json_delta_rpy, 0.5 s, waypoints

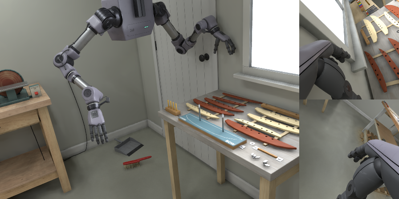R 299 -539 58, -1 0 -100, 88 -47 -2, 96, tips 15 -12 123, 26 105 124, 5 106 125, -16 106 122, -40 102 103. L 460 357 293, 1 0 -100, -100 0 -1, 96, tips 15 12 123, 26 -105 124, 5 -106 125, -16 -106 122, -40 -102 103. Base. Camera 1328 -1105 661, -70 62 -36, 69 71 -13

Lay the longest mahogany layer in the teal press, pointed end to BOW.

{"right": {"position": {"x": -0.3, "y": -0.4, "z": 0.1}, "thumb": {"thumb_x": -0.1, "thumb_y": 0.1, "thumb_z": 0.0}, "index": {"index_x": 0.0, "index_y": -0.1, "index_z": 0.0}, "ring": {"ring_x": 0.0, "ring_y": -0.1, "ring_z": 0.0}}, "left": {"position": {"x": -0.1, "y": -0.1, "z": -0.1}, "rotation": {"roll": 0.1, "pitch": 0.1, "yaw": 0.1}, "thumb": {"thumb_x": 0.0, "thumb_y": -0.1, "thumb_z": 0.0}}, "base": {"forward": 7.0, "left": -10.4, "turn_left": 2.0}}
